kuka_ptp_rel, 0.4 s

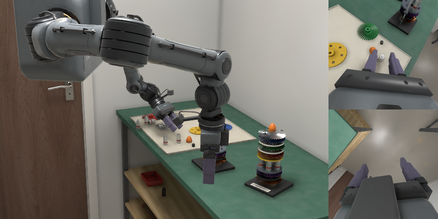R joints 103 47 -117 107 -71 3 149, 463 -266 309, 0 0 -100, 0 -100 0, 94. L joints 1 73 -82 56 43 38 -99, 284 615 81, 67 -39 -64, -50 -87 0, 35. Torso joints 732. Base. Camera 495 -1453 893, -12 94 -33, 99 13 0

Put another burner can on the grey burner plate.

L: PTP_REL {A1 -0.11, A2 -1.92, A3 0.44, A4 -2.54, A5 -0.01, A6 0.80, A7 0.15}
